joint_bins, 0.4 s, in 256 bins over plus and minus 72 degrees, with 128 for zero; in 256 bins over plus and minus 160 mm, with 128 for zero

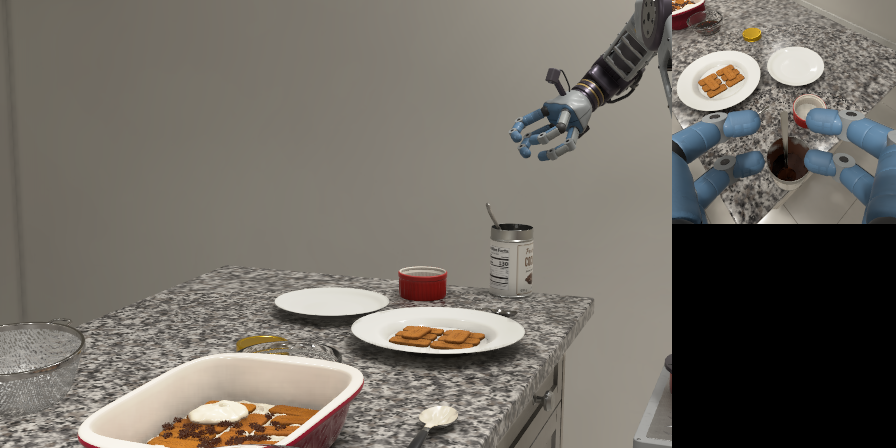R joints 67 38 72 48 98 -32, 665 -451 1183, 53 63 -57, 76 -65 0, 32, tips 18 -24 131, 18 24 131, -18 24 131, -18 -24 130. Torso joints 433. Camera 210 1532 1403, 38 -91 -17, -92 -39 0

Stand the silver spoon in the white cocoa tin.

done
